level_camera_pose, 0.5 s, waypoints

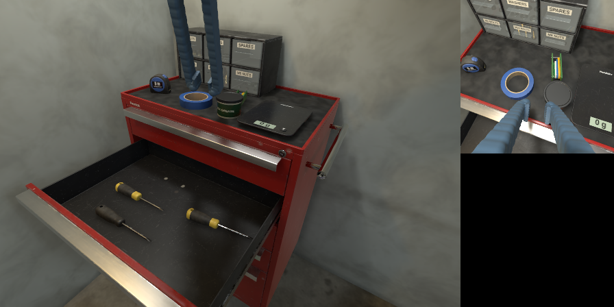R -63 192 655, 6 91 42, 94 8 -33, 35. Camera 571, 2 54 84, 100 -4 0
R484548414506591542594508467035

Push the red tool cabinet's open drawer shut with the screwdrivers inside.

R466556390502594535592512463030
